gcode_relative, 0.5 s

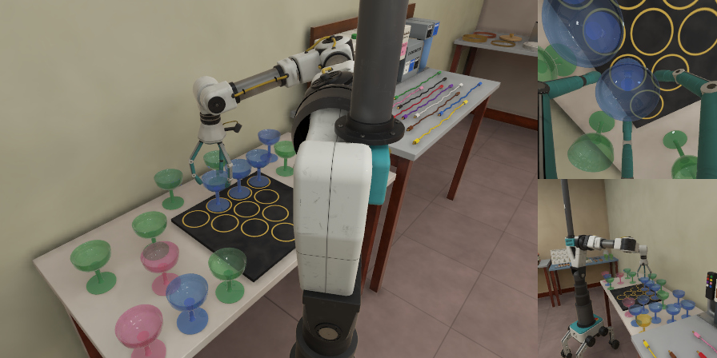R 404 -485 121, 0 0 -100, 0 100 0, 88, tips 0 -50 200, 44 25 200, -44 25 200. Base. Camera 20 450 771, 18 -82 -55, -98 -22 0

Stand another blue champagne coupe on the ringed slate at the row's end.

G91 G1 X1.0 Y-16.4 Z29.6 A0.0 B0.0 C0.0 S99.7
M100 (thumb) 0.0 -6.3 0.0
M100 (index) 4.2 3.3 0.1
M100 (middle) -5.3 3.4 0.0
